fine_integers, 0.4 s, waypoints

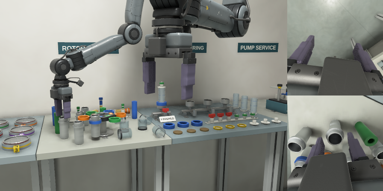R 390 -378 109, 0 0 -100, 2 -100 0, 56. L 505 294 301, 0 0 -100, 0 -100 0, 94. Base. Camera 957 655 394, -71 -68 -18, -69 72 0
38964,-37843,10901,-31405,-277,-5,5629,50488,29435,30080,-31414,-9,-4,9400,0,0,0

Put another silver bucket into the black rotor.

38937,-37828,9385,-31409,-240,-5,3229,50487,29436,30085,-31414,-8,-5,9400,-1,-4,0
